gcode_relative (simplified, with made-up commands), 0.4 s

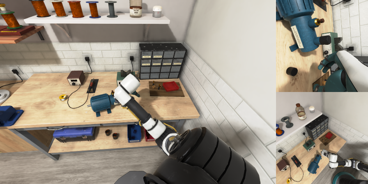R 437 -442 953, -17 -51 -84, 98 -16 -11, 36, tips 15 21 124, 24 73 126, 6 72 125, -10 40 66, -22 39 59. Base. Head -46 42. Camera 64 -64 1465, 50 -53 -68, -72 -70 2

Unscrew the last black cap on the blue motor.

G91 G1 X2.0 Y0.7 Z20.2 A-3.2 B-0.6 C-14.6 S36.2
